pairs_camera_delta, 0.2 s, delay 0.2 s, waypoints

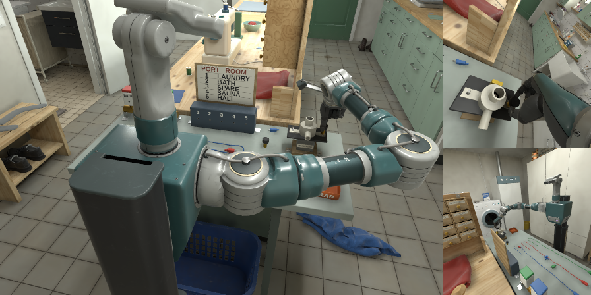R 360 -79 1066, -1 81 58, 46 -51 73, 13, tips 16 27 124, 15 67 125, 7 43 64, -10 42 57, -22 41 52. Base. Camera 1558, 0 -82 -58

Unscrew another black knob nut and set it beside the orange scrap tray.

position x=+0 y=-1 z=+0 rotation rx=-0.2 ry=+26.6 rz=+19.0 grip=-13 thumb thumb_x=+1 thumb_y=+21 thumb_z=-7 index index_x=+3 index_y=-19 index_z=-6 middle middle_x=+0 middle_y=+0 middle_z=+5 ring ring_x=+0 ring_y=+0 ring_z=+3 little little_x=+2 little_y=-1 little_z=+3 | base forward=-1 left=+0 turn_left=+0.0
